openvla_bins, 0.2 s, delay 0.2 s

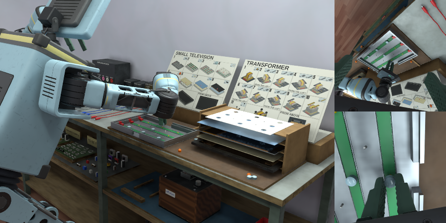R -22 51 1670, -3 96 28, 60 -21 78, 16. L -420 -298 1651, 42 91 6, 24 -18 95, 110. Base. Camera 1353, 3 -96 -28

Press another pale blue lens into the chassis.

128 134 130 128 128 128 20 128 128 128 128 128 128 255 128 128 128
